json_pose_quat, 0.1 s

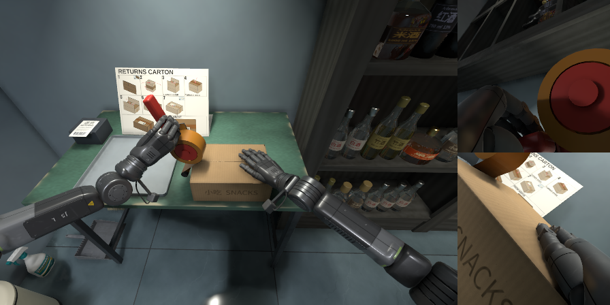R 549 -58 806, 37 27 -89, 72 52 46, 28, tips 51 105 74, 27 144 97, 4 153 102, -18 145 97, -40 123 85. L 571 209 1005, 100 -2 1, 2 85 -53, 16, tips 9 -27 124, 21 -56 124, 4 -61 125, -13 -64 122, -26 -66 109. Base. Head 3 41. Camera 103 7 1364, 72 4 -69, 6 -100 0
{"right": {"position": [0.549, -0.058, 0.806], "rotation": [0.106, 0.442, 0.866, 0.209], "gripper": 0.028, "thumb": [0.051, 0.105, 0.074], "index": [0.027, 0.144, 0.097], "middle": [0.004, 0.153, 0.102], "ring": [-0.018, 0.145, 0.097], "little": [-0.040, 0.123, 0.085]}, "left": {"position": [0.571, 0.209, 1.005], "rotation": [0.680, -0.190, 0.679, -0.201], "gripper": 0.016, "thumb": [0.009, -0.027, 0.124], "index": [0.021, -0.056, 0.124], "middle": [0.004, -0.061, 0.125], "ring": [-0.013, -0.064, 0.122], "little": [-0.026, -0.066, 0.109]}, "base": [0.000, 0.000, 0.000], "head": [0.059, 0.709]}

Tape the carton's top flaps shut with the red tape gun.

{"right": {"position": [0.546, -0.060, 0.795], "rotation": [0.100, 0.442, 0.870, 0.193], "gripper": 0.024, "thumb": [0.049, 0.105, 0.075], "index": [0.027, 0.140, 0.101], "middle": [0.005, 0.149, 0.107], "ring": [-0.017, 0.142, 0.101]}, "left": {"position": [0.571, 0.188, 1.005], "rotation": [0.676, -0.190, 0.682, -0.206], "gripper": 0.001, "thumb": [0.021, -0.073, 0.102], "index": [0.020, -0.049, 0.121], "middle": [0.005, -0.051, 0.121], "ring": [-0.012, -0.056, 0.120], "little": [-0.026, -0.059, 0.107]}}
